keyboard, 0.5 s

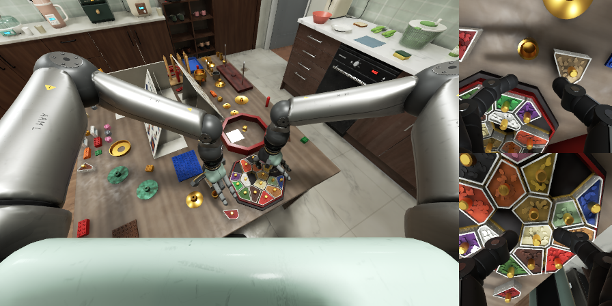R 162 609 329, 3 100 -1, 94 -3 -35, 36, tips 0 -28 145, 23 98 133, 0 26 146, -23 103 129. L -62 607 259, -2 100 -5, -65 2 76, 36, tips 0 28 145, 23 -98 133, 0 -26 147, -23 -102 129. Base. Head 0 56. Camera 720, 0 83 56, 100 0 0

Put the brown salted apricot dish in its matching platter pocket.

R> a71 f1 s81 e45 L> a138 w25 k1 e16 j1
